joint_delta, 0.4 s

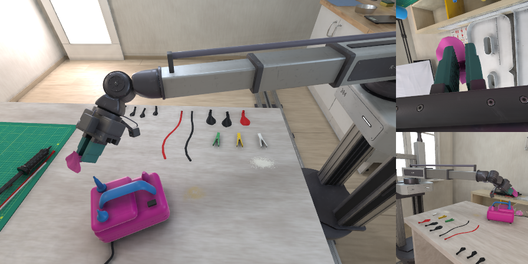R joints -13 213 213 47 -58 -63, 923 324 244, 38 72 -58, -89 46 0, 12. Torso joints 630. Base. Camera 628 609 617, 6 -71 -70, -100 -6 -2

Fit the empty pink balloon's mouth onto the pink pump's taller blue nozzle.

R500500500499500500488 T468 B500500500
